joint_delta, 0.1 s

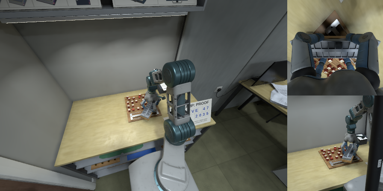R joints 28 -34 17 121 0 42 -89, 535 -49 81, 0 0 -100, -8 100 0, 93, tips 0 -56 157, 56 0 157, 0 57 157, -56 0 158. Torso joints 578. Base. Camera 20 143 753, 68 -17 -71, -24 -97 0

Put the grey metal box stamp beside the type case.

R454470497495496507493485t500510499i483500497m500482497r518500497 B500500500
